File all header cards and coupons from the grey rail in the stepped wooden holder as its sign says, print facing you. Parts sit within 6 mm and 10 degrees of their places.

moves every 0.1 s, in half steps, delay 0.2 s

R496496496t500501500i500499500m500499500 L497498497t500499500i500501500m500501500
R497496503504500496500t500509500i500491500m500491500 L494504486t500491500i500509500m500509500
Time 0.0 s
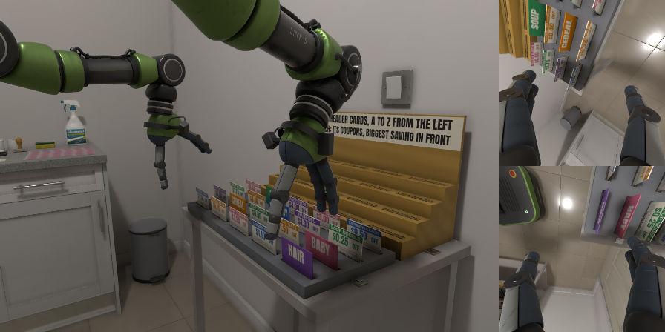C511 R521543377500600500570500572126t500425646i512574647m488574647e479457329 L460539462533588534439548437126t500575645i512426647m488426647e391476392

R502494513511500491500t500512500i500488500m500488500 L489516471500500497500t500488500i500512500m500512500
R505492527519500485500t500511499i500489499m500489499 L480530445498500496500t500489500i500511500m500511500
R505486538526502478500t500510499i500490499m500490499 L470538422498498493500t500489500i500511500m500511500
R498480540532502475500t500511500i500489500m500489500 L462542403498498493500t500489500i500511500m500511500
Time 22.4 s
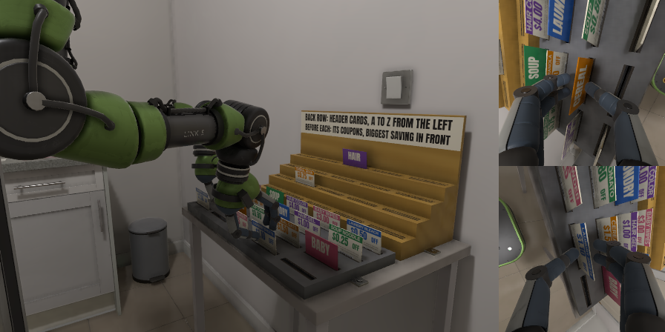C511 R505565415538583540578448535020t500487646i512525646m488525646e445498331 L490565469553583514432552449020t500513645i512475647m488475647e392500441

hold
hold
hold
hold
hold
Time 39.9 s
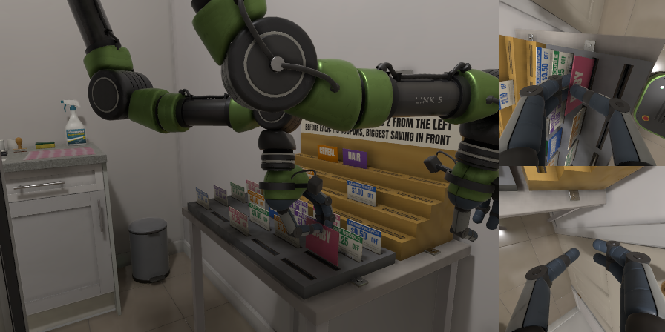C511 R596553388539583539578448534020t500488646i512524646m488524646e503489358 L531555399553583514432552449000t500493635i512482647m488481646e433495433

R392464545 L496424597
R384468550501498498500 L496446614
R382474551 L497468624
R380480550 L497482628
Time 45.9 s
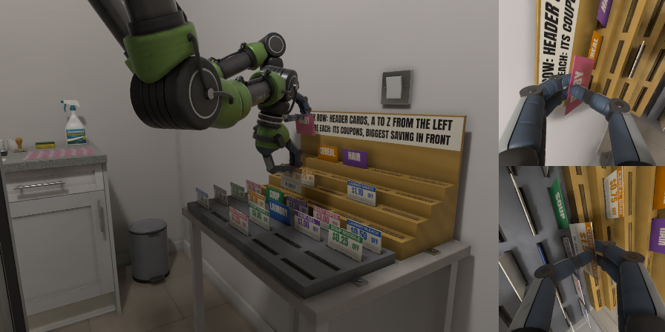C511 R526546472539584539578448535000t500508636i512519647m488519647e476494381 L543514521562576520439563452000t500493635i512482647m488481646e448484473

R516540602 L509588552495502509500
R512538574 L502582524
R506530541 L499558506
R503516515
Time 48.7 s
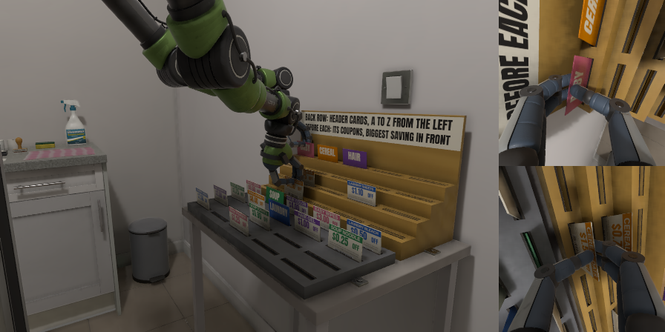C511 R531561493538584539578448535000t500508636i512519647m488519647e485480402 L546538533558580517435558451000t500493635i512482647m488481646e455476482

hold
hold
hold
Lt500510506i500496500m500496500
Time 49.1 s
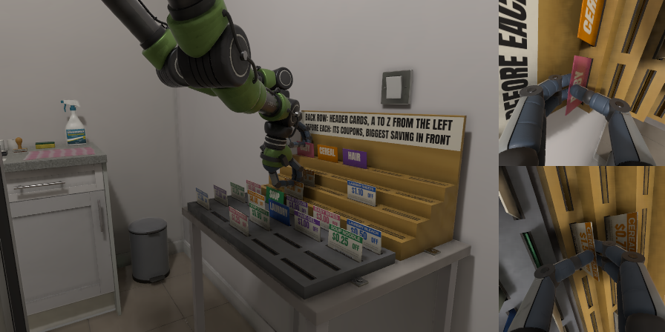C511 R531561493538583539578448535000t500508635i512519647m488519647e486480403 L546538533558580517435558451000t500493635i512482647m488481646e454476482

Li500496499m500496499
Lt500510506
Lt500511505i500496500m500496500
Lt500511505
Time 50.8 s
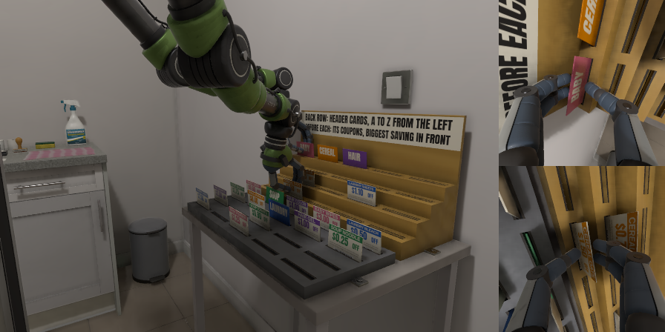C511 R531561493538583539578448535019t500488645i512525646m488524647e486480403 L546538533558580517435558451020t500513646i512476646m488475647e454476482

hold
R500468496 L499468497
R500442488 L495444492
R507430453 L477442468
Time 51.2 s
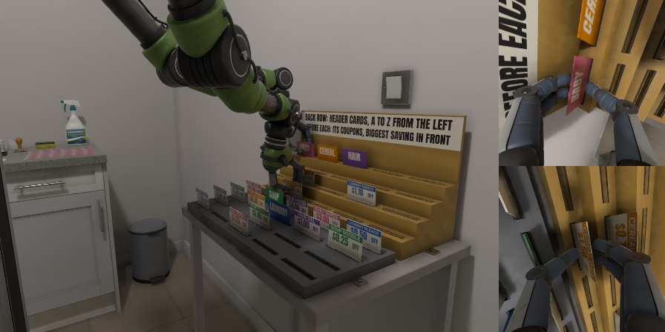C511 R531561493538584539578448535020t500488646i512525646m488524647e485480402 L546538533558580517435558451020t500513646i512476646m488475647e454476482

R511438411 L455462439499500502500
R516448379 L439488415
R517456364 L432504407500500504500
R520462361 L430518406
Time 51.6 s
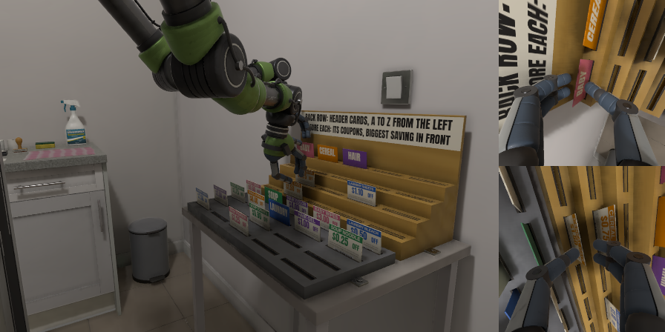C511 R532551485538584539578448535020t500488646i512525646m488524647e482488390 L542530528558580516435557451020t500513646i512476646m488475647e448483476

R520468361 L430524410498500503500
R521474362 L432528411
R520480361 L432532411498500503500
R520484361 L432534411
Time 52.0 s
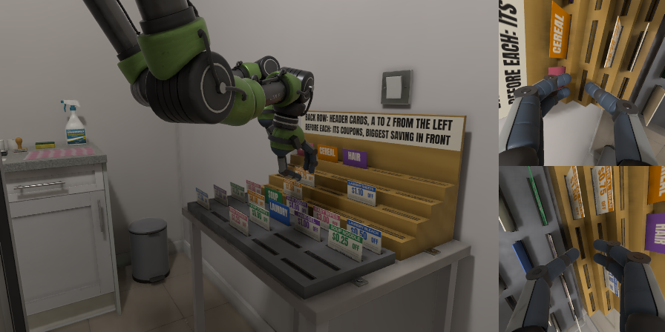C511 R535545464538583540578448535020t500488646i512525646m488524647e478495377 L531532514556581516434556451020t500513646i512476646m488475647e439490468

R518488360 L432536411498500503500
R519494358 L433540412
R520504361 L435544413
R520518363 L436550416499500502500
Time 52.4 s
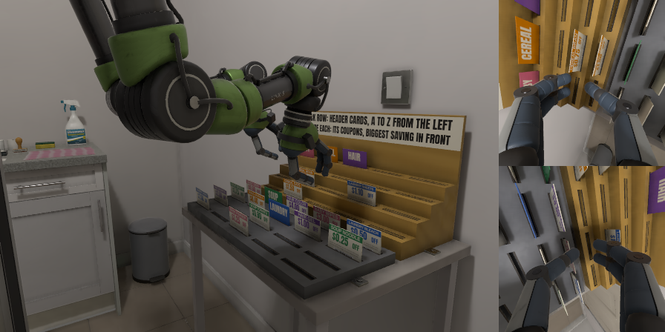C511 R539542438538583540578448535020t500488646i512525646m488524647e470499360 L519539497555582516433554450020t500513646i512476646m488475647e423498455

R519536370 L437554419
R515564388 L441564426498500503500
R511586411498500499500 L449574437
R508596447 L469582458
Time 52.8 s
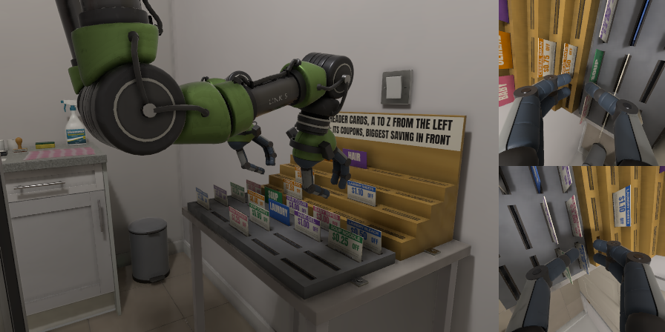C511 R543546415538583540578448535020t500488646i512525646m488524647e462500352 L508547483554583515432554450020t500513646i512476646m488475647e410500448

R505592475 L486582480
R501570491 L494566494
R498548496 L495546497
R495524497 L494524499
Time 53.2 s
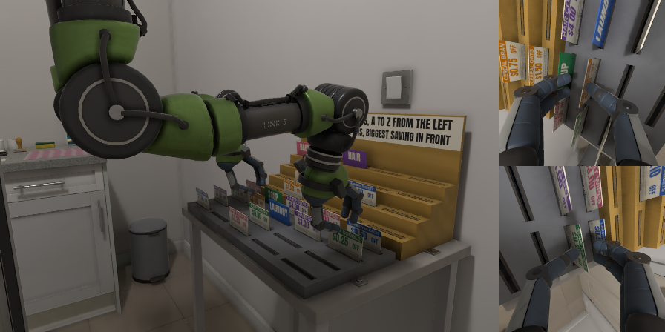C511 R544561406538583540578448535020t500488646i512525646m488524647e460501350 L503561476553584515432552449020t500513646i512476646m488475647e405501446

hold
hold
hold
hold
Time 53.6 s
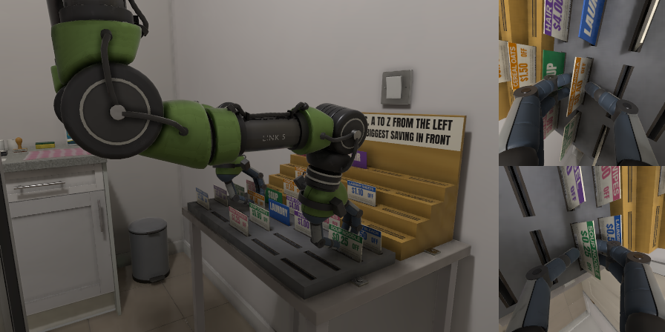C511 R544566406538583540578448535020t500488646i512525646m488524647e460501350 L503566476553584515432552449020t500513646i512476646m488475647e405501446

hold
hold
hold
L498500499
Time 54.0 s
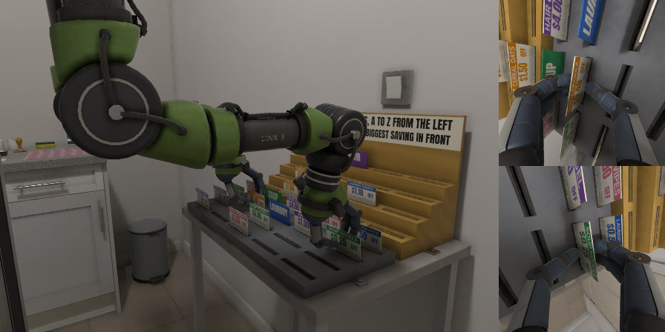C511 R544566406538584539578448535020t500488646i512525646m488524647e460501350 L503566476553584515432552449020t500513646i512476646m488475647e405501446

R497498501
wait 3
Lt500491497i500504500m500505500
Lt500489495
Lt500489495
Lt500490494i500502500
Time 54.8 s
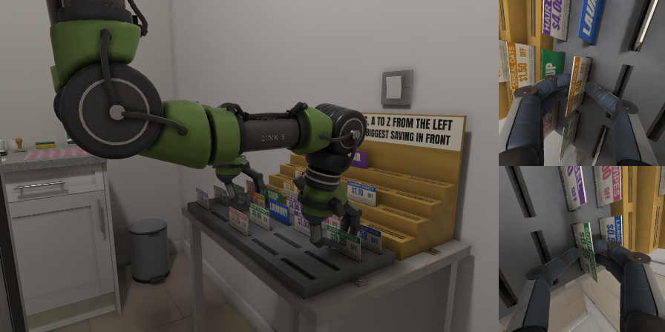C511 R544566406538584539578448535020t500488646i512525646m488524647e460501350 L503566476553584515432552449014t500508644i512478646m488477647e405501446

Lt500491495
Lt500492496
hold
Lt500495498
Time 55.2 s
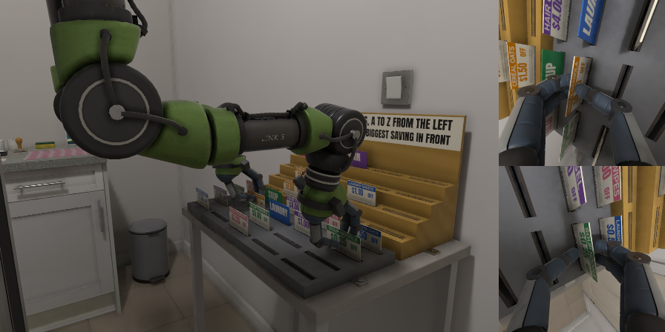C511 R544566406538583540578448535020t500488646i512525646m488524647e460501350 L503566476553584515432552449000t500497638i512480646m488480647e405501446

Lt500495497m500501500
Lt500494496i500502500
Li500503500m500503499
Lt500497498i500504500m500505499
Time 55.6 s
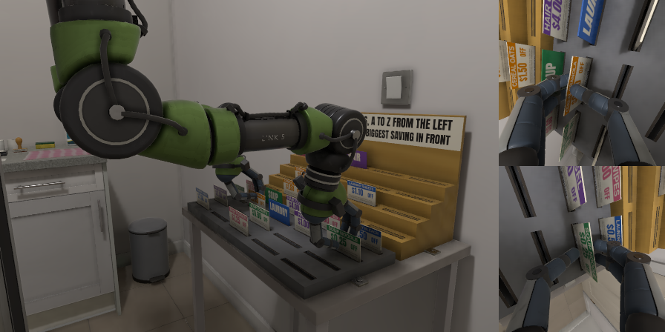C511 R544566406538584540578448535020t500488646i512525646m488524647e460501350 L503566476553584515432552449000t500491636i512479647m488479647e405501446

Lt500500499i500506499m500506498
Lt500502500i500507498m500507498
Rt500511495i500495500m500495500
hold
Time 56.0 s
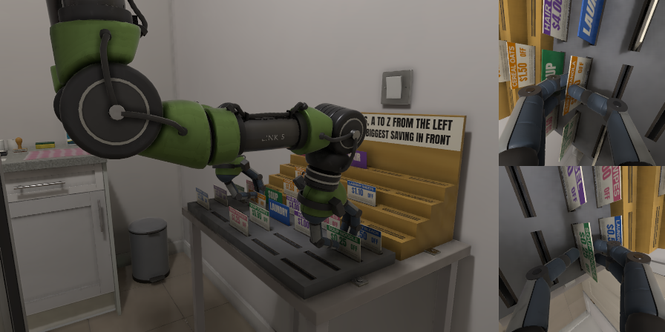C511 R544566406538584540578448535020t500488646i512525646m488524647e460501350 L503566476553584515432552449000t500491635i512480647m488480647e405501446

Rt500511495
Rt500510494
Rt500509495
Rt500507496
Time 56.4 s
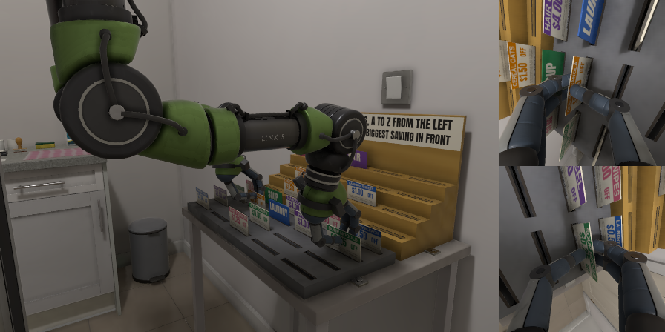C511 R544566406538584540578448535005t500498641i512521646m488520647e460501350 L503566476553584515432552449000t500492635i512482647m488481647e405501446

hold
Rt500505498i500499500
Rt500505497i500498500
Rt500505497i500497500m500498499
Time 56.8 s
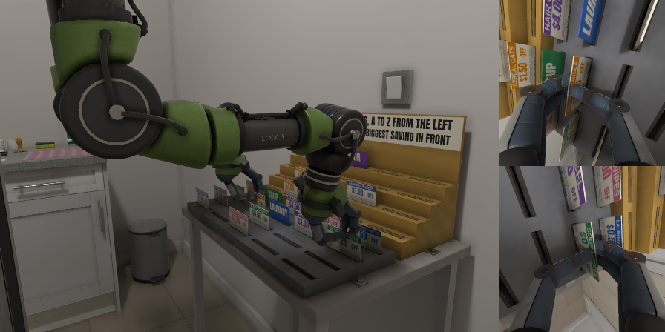C511 R544566406538584540578448535000t500507636i512520647m488520647e460501350 L503566476553584515432552449000t500492635i512482647m488481647e405501446

Ri500496500m500497499
Rt500502498i500495499m500495498
Rt500501499i500494498m500494498
hold
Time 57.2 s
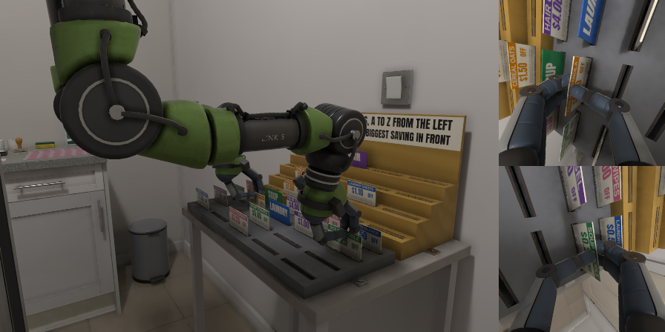C511 R544566406538583540578448535000t500510635i512521647m488521647e460501350 L503566476553584515432552449000t500492635i512482647m488481647e405501446

R498494499 L498494499
R498468499 L498468499
R500436500 L502436501
R512410507 L514406508
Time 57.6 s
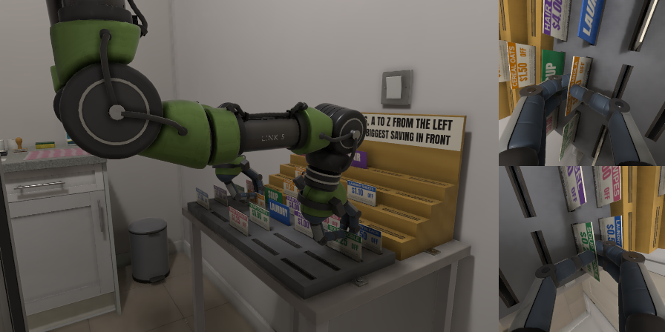C511 R544566406538584540578448535000t500509635i512520647m488520646e460501350 L503566476553584515432552449000t500493635i512482647m488482647e405501446

R528400516 L529394517
R552406530501500498500 L552398530499500497500
R571420542502500497500 L569412541502500497500
R584436550502500497500 L584426550503500495500
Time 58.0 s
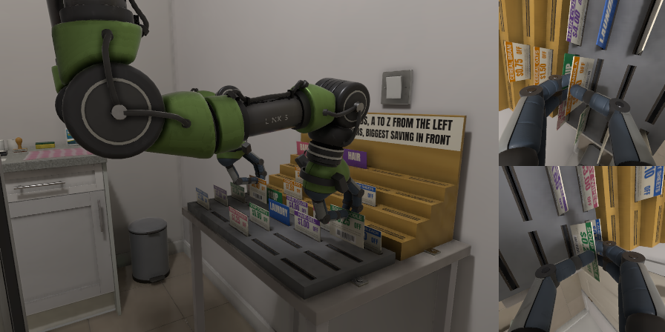C511 R546551408538583540578448535000t500509635i512520647m488520646e464500352 L505550478553583515432553449000t500493635i512482647m488482647e409500447

R591448554502500497500 L593436555
R595456556 L596446557
R595464559 L600454559
R597472560500500500500 L602466560
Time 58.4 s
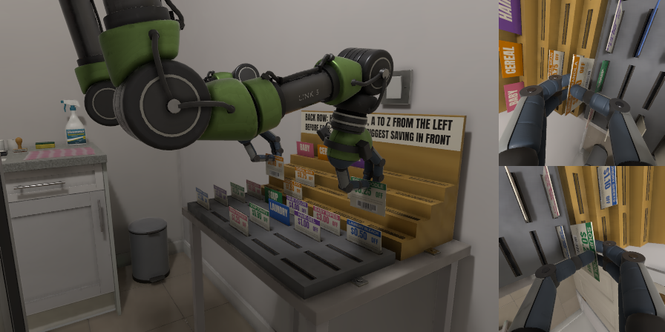C511 R561541416540582540577446534000t500509635i512520647m488520646e479498360 L520538486555582516433554450000t500493635i512482647m488482647e425497454

R599478561499500502500 L605476562500500500500
R600488559 L605496562499500502500
R596498557499500502500 L597512560498500503500
R576512545499500502500 L571530544498500503500
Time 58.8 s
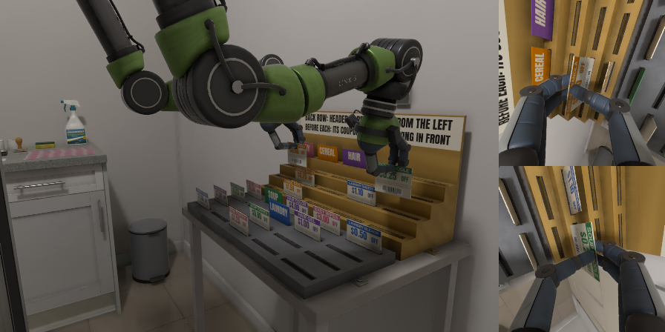C511 R578536427539583540577446534000t500509635i512520647m488520646e496491370 L538533497555582515433554450000t500493635i512482647m488482647e443490463

R550522529 L540538526
R522518513 L516530509
R507508504500500500500 L502514501
hold
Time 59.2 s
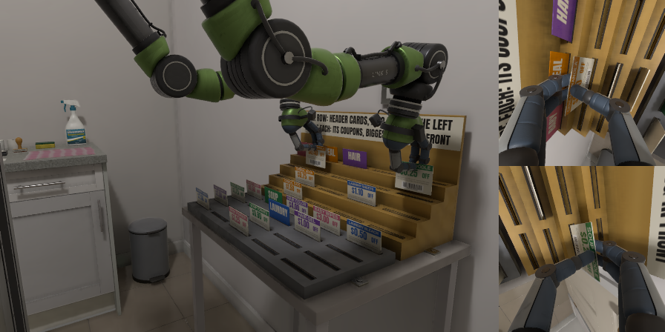C511 R591539434538584540578448535000t500509635i512520647m488520646e507483376 L550539504553584514431552449000t500493635i512482647m488482647e453482468

R498498499 L497500498
hold
hold
hold
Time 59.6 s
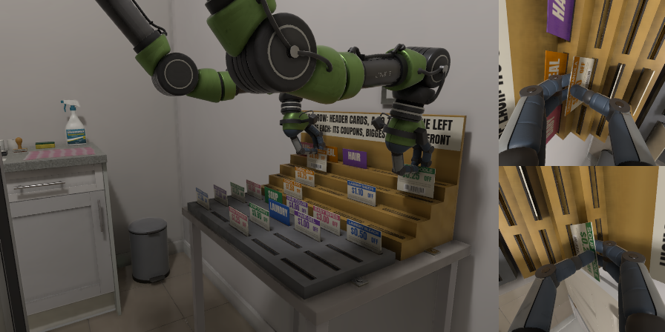C511 R591540434538584540578448535000t500509635i512520647m488520646e507483376 L550540504553583515432553449000t500493635i512482647m488482647e454482468

R497502498 L498500499
R496506500 L498504499
R496512500 L498512499
R496518500 L498518499
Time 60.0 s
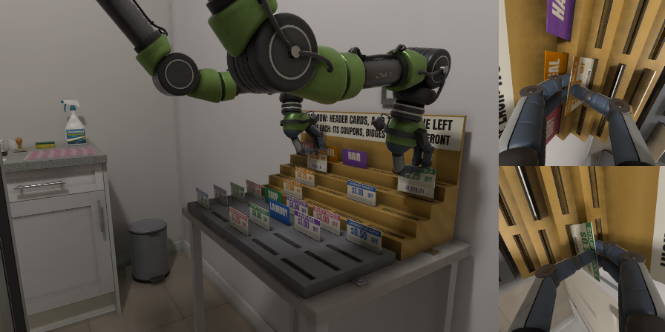C511 R591540434538584540578448535000t500509635i512520647m488520646e507483376 L550540504553583515432552449000t500493635i512482647m488482647e454482468

R498524499 L498526499
R498526499 L498526499
R498520499 L497520501
hold
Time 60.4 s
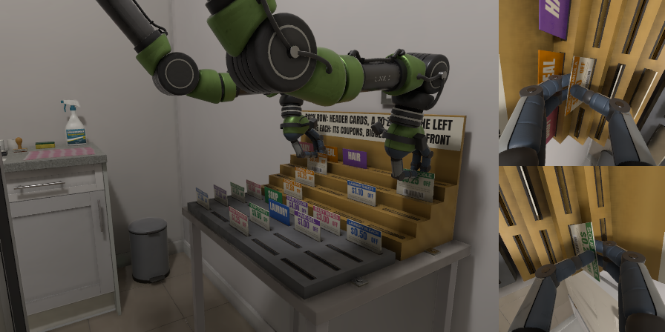C511 R591544434538584540578448535000t500509635i512520647m488520646e508483376 L550543504553583515432553449000t500493635i512482647m488482647e454482468

hold
R497498498
L497498498
hold
Lt500510506i500496500m500496500
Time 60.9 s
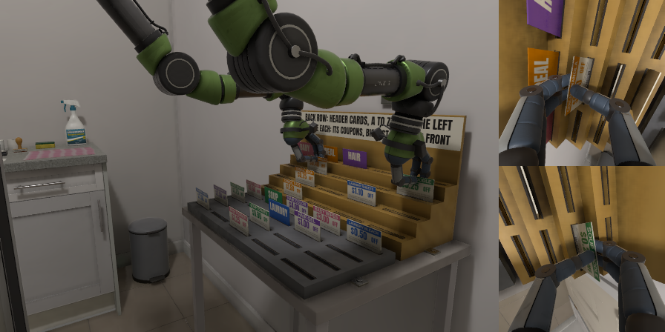C511 R591546434538584540578448535000t500509635i512520647m488520646e508483376 L550545504553583515432553449000t500493635i512482647m488482647e454482469

Li500496499m500496499
Lt500510506
Lt500511505i500496500m500496500
Lt500511505
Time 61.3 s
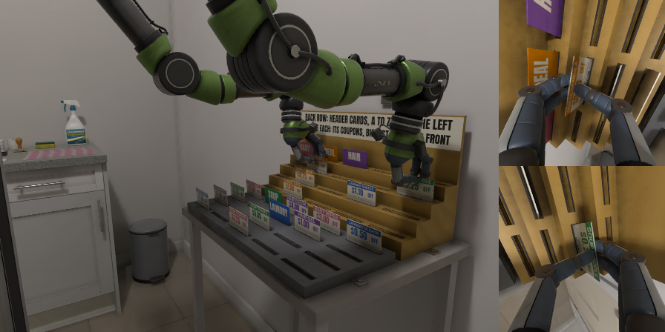C511 R591546434538584540578448535000t500509635i512520647m488520646e508483376 L550545504553583515432552449005t500501640i512479646m488479646e454482469

Lt500509504
Lt500504502
hold
hold
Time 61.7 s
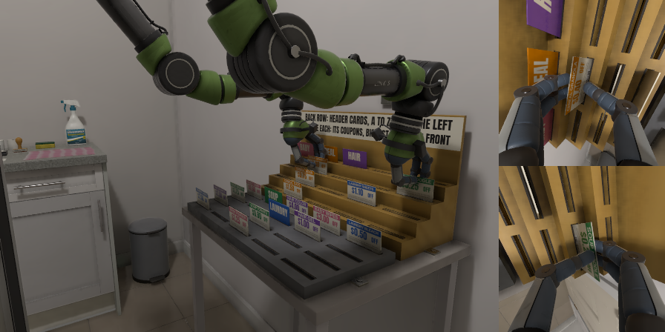C511 R591546434538584540578448535000t500509635i512520647m488520646e508483376 L550545504553583515432552449019t500512646i512476646m488476646e454482469

hold
Rt500490506i500505500m500505500
hold
Rt500490506
Rt500489505
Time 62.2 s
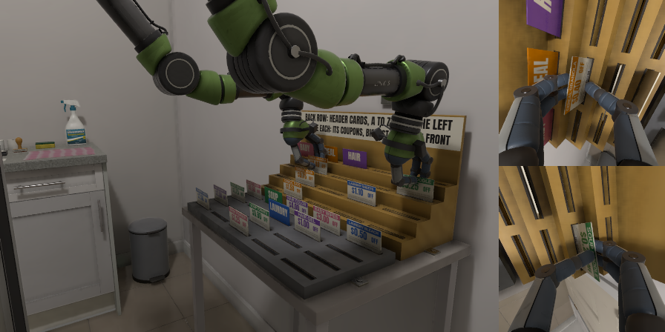C511 R591546434538584540578448535000t500504638i512521647m488522646e508483376 L550545504553583515432552449020t500513646i512476646m488476646e454482469

Rt500489505
Rt500491503
hold
hold
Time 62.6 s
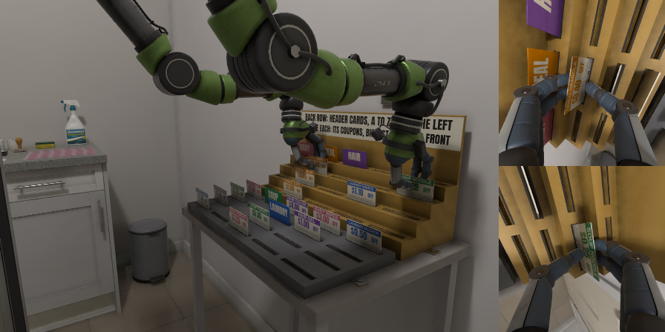C511 R591546434538584540578448535016t500491645i512524647m488525646e508483376 L550545504553583515432552449020t500513646i512476646m488476646e454482469

hold
hold
hold
hold
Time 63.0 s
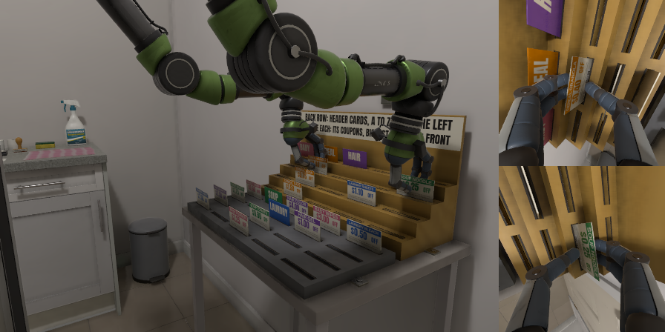C511 R591546434538584540578448535020t500488645i512524647m488525646e508483376 L550545504553583515432552449020t500513646i512476646m488476646e454482469

R497470501 L498470499
R491444504 L490444497
R461438523 L459436490
R427452545 L422452482501500498500
R401468562 L393472476502500497500
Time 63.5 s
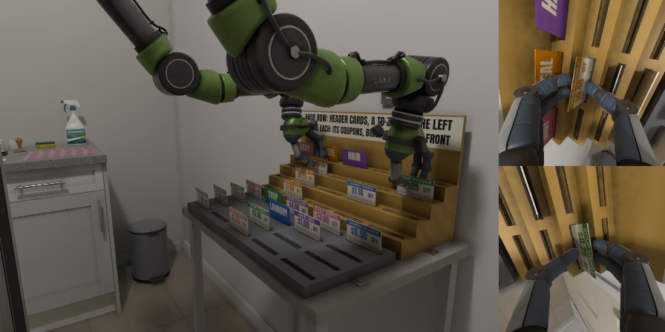C511 R591540435538584540578448535020t500488645i512524647m488525646e506484376 L550540504553583515432553449020t500513646i512476646m488476646e452483468

R390478568 L379488473503498495500
R387486570 L375498472504498493500
R389492569 L375504472504498493500
R391498570 L377508472503500495500
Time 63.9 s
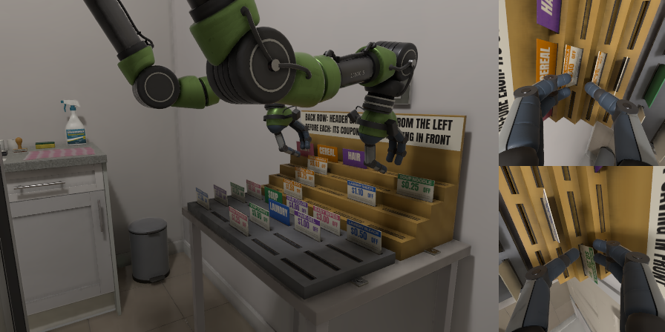C511 R575535445538584539578448535020t500488645i512524647m488525646e496488378 L533536500555582516433555450020t500513646i512476646m488476646e435494461

R389502569 L380510471502500497500
R389504569 L380514471502500497500
R389508569 L379516473
R390512568 L379520473500500500500
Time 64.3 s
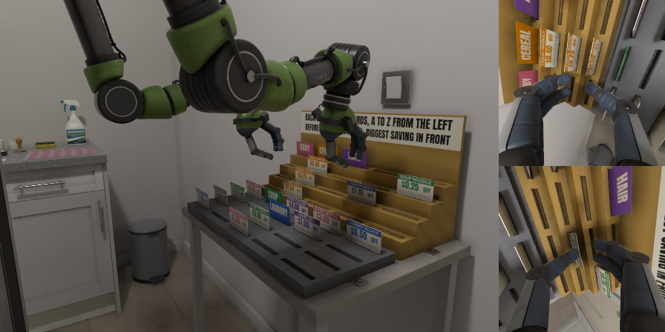C511 R559535456539584539578448535020t500488645i512524647m488525646e490490380 L515537496557580517435557450020t500513646i512476646m488476646e420499454

R390516568 L379522473499500502500
R393524567 L382528472498500503500
R393532567 L385532471497500505500
R398544563 L386538472496502507500
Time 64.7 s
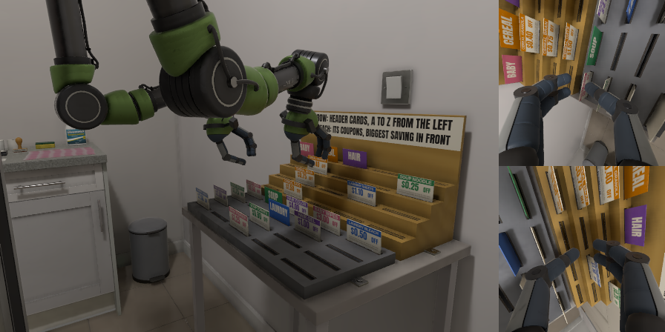C511 R540537467539584539578448535020t500488645i512524647m488525646e482492382 L494540492558580518435558450020t500513646i512476646m488476646e402501444

R404556560 L390546474496502507500
R419576550 L400560476498502508500
R438594538 L415574478
R463598523 L445584486498500503500
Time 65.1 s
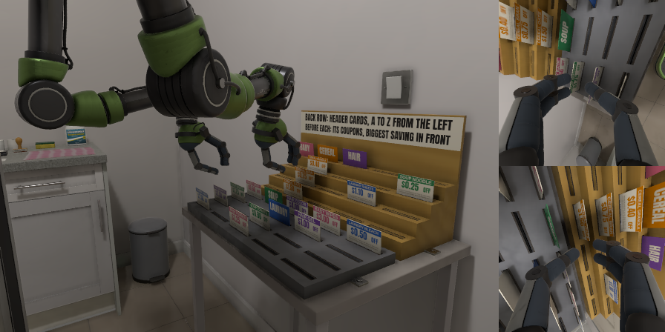C511 R521545480539584539578448535020t500488645i512524647m488525646e476491387 L473547487555582515433554450020t500513646i512476646m488476646e387498431

R487592511 L474584494
R496568502 L490568497499500502500
R495546497 L496546495
R494524494 L494522494
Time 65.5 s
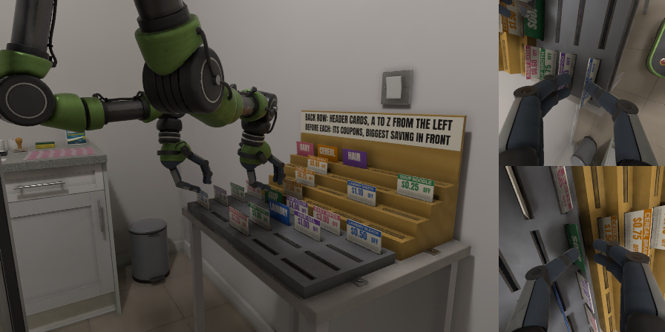C511 R515561484539584539578448535020t500488645i512524647m488525646e476490390 L464561485554583514432553449020t500513646i512476646m488476646e385497427

L496508495
hold
hold
hold
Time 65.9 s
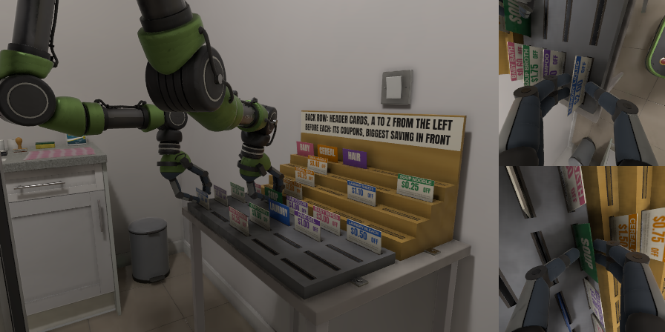C511 R515566484538584539578448535020t500488645i512524647m488525646e476490390 L463566485553583514431552449020t500513646i512476646m488476646e384497427

hold
hold
hold
hold
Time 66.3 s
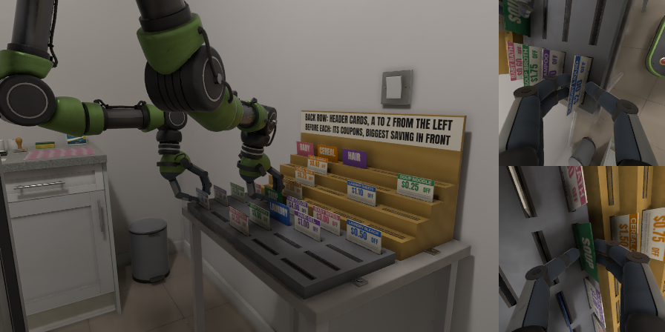C511 R515566484538584539578448535020t500488645i512524647m488525646e476490390 L464566485553584514431552449020t500513646i512476646m488476646e385497427

R500498496
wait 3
Lt500491497i500504500m500504500
Lt500489495
Lt500489495i500504500
